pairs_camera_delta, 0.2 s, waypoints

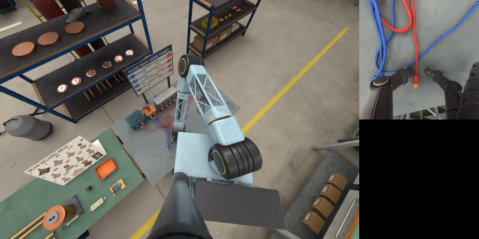R -11 197 1170, 0 38 93, 95 -30 12, 27, tips 0 -26 175, 30 125 157, 0 24 178, -30 125 157. Base. Head 5 68. Camera 1179, 0 -38 -92

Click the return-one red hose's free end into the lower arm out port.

position x=+1 y=-1 z=+1 rotation rx=+0.1 ry=+0.0 rz=-0.2 grip=+1 thumb thumb_x=+0 thumb_y=+0 thumb_z=+0 index index_x=+0 index_y=+0 index_z=+0 middle middle_x=+0 middle_y=+1 middle_z=+0 ring ring_x=+0 ring_y=+0 ring_z=-1 | base forward=+0 left=+0 turn_left=+0.0 | head pan=-0.1 tilt=-0.1
